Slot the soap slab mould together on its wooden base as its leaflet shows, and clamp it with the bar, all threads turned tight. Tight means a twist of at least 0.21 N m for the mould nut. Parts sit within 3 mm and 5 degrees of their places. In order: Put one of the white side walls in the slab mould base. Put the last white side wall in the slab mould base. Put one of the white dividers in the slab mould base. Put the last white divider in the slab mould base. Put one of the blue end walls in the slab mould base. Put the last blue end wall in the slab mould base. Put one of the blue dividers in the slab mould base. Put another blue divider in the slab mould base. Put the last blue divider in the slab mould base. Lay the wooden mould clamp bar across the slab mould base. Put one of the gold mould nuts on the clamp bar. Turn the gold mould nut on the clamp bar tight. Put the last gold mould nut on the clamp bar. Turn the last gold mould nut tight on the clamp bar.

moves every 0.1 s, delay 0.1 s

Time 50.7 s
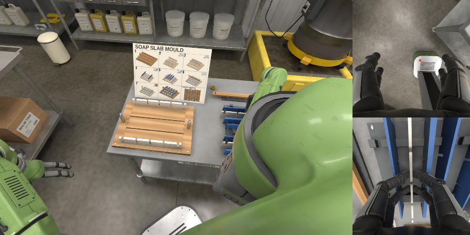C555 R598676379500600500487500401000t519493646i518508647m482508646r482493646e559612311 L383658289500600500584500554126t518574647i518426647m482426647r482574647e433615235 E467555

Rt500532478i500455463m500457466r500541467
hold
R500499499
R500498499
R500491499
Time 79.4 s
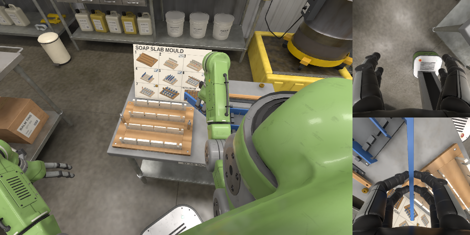C555 R532654371500600501425500434003t518491645i518510646m482510646r482491645e534618298 L383659289500600500584500554126t518574647i518426647m482426647r482574647e434617235 E467555

R448498500500515501500
R448499500500515501500
R447499500500516501500
R447499500500516501500
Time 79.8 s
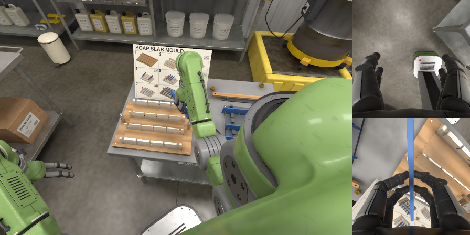C555 R508654372500600500411500453003t518491645i518510646m482510646r482491645e526619302 L383659289500600500584500554126t518574647i518426647m482426647r482574647e434617235 E467555

R447498500501515501500
R448498500501515501500
R448498500500515502500
R447498500500515502500
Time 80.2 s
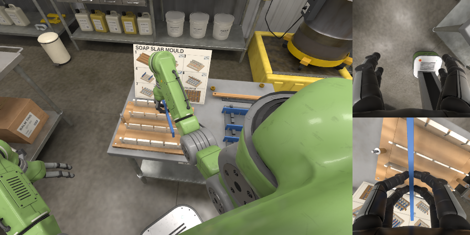C555 R485654372500600500403500476003t518491645i518510646m482510646r482491645e516619307 L383659289500600500584500554126t518574647i518426647m482426647r482574647e434617235 E467555

R448498500501515501500
R448498500501515501500
R449499500500514501500
R451501500500511501500
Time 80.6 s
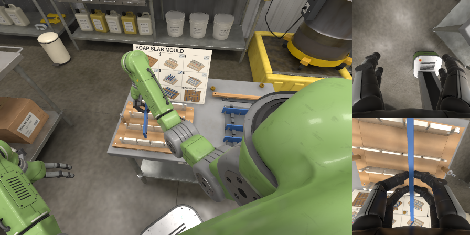C555 R462654372500600500400500499003t518491645i518510646m482510646r482491645e504619313 L383659289500600500584500554126t518574647i518426647m482426647r482574647e434617235 E467555

R457504501501507502500
R469508500501504502500
R481511500
R492510500
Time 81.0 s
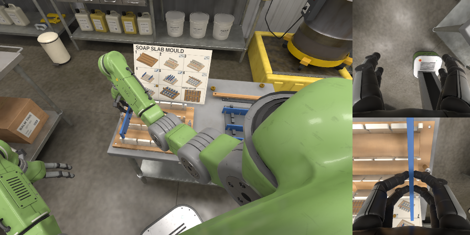C555 R443657373500600500401500511003t518491645i518510646m482510646r482491645e493615317 L383659289500600500584500554126t518574647i518426647m482426647r482574647e434617234 E467555

R499508500
R502507500
R502504500
R502501500
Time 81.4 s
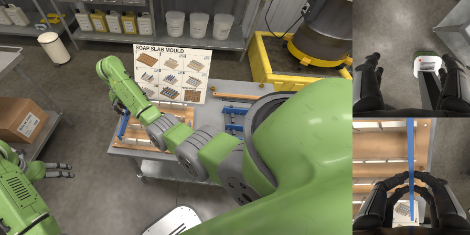C555 R440661373499600500401499511003t518491645i518510646m482510646r482491645e492615317 L383659289500600500584500554126t518574647i518426647m482426647r482574647e434617234 E467555

Rt500530480i500456465
hold
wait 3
R502499499
R503499499
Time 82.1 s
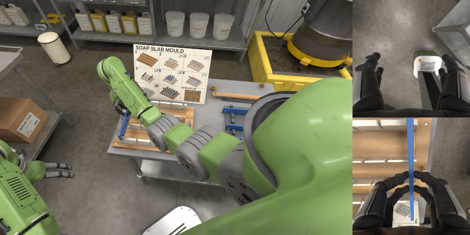C555 R441662373499600500401499511003t518491645i518510646m482510646r482491645e492616316 L383659289500600500584500554126t518574647i518426647m482426647r482574647e434617235 E467555

hold
hold
hold
R501501500e499503502
